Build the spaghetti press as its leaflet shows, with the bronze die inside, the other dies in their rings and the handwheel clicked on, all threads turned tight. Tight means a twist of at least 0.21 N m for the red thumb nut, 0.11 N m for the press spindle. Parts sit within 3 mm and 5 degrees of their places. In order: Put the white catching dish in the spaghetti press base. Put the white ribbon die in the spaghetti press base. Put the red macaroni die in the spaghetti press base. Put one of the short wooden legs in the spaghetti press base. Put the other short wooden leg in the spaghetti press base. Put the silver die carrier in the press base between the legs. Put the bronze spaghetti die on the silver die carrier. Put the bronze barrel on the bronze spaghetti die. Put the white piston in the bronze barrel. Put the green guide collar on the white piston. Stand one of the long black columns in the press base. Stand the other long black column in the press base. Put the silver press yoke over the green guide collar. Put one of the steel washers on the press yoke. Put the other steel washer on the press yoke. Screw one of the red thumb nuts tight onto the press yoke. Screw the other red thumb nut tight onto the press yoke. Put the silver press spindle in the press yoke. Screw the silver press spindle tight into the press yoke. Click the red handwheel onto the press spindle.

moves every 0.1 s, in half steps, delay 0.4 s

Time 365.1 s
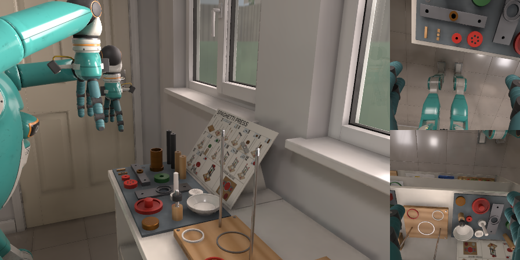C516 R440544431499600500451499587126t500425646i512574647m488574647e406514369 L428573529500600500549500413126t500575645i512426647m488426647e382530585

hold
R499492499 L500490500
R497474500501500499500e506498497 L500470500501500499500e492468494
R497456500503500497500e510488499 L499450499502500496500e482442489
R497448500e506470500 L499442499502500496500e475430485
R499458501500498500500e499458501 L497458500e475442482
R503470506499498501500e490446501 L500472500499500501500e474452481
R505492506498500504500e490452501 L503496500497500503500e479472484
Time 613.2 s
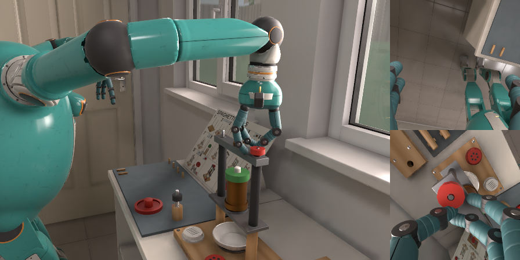C516 R534556413499600501407499538002t500494643i512528649m488499641e464506389 L405561587500600500556500417126t500575645i512426647m488426647e340511620

R487504474502644493500t500534482i500441483m500498499
R498506504503628492500t500528484i500463485m500507506
R505506509502582496500i500476490m500502504
Ri500477489m500504505
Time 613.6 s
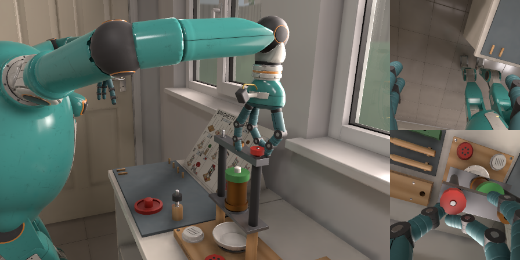C516 R532556405498600498465501594000t500489644i512519647m488489633e464505388 L406561585500600501556501417126t500575645i512426647m488426647e341511620

hold
Rt500525485i500479490m500504505
Rt500524486
Rt500515492i500487494m500512509
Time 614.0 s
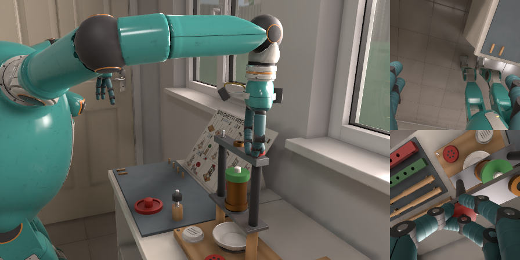C516 R531556406499600498510502599000t500491644i512512646m488489633e462504387 L405561586500600501556500417126t500575645i512426647m488426647e340511620

R515504510503498497500t500496499i500502499m500526512
R517504512503488497500t500483501i500513500m500533513
R517502512503474497500t500483501i500515500m500534513
R517502512503446500500t500485502i500516500m500539514
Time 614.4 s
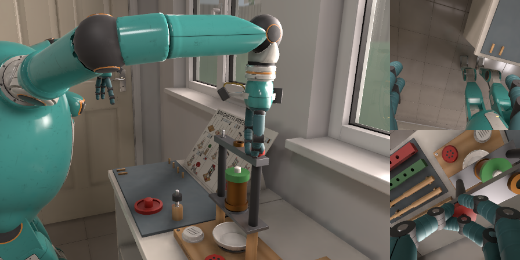C516 R531556406499600499511501599000t500491644i512512646m488489633e462504387 L405561586500600501556500417126t500575645i512426647m488426647e340511620

R516504515503420500500i500514500m500542513
R513506520503408500500i500509500m500546513
R505506523504406502500m500550512
R502508526504404502500i500498500m500557511
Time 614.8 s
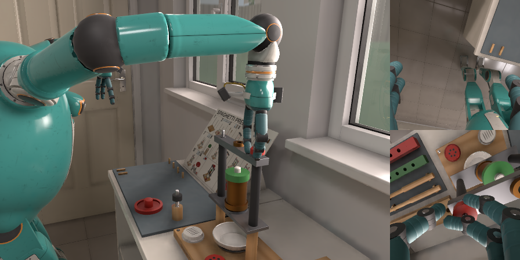C516 R532555405500600499482501598020t500474645i512526646m488495635e462504387 L405561585500600501556501417126t500575645i512426647m488426647e340511620

R500508530504408502500i500495500m500563510
R497506532503440503500m500566510
R492506535503472503500m500568509
R490508536
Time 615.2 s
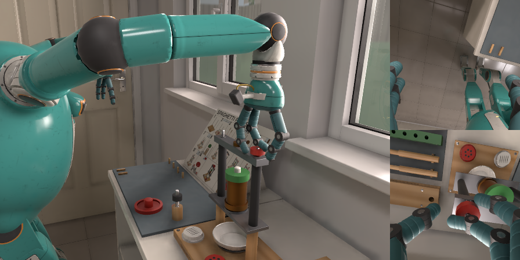C516 R534555403501600499431501573025t500472645i512532646m488498635e462504387 L406561585500600501556501417126t500575645i512426647m488426647e340511620

R489508538
Rt500504500i500497500m500537515
Rt500505500i500496501m500520513
Rt500505500m500516512
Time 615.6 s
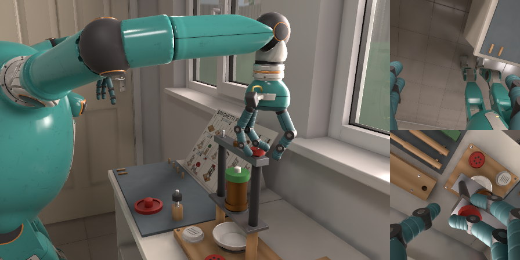C516 R535555403502600499416502555024t500472645i512527646m488500635e462504387 L406561585500600501556501417126t500575645i512426647m488426647e340511620

Rt500505500i500496500m500513510
Rt500505500i500494500m500510509
Rt500501500
Rt500499500i500495500m500515509
Rt500511496i500492497m500508506
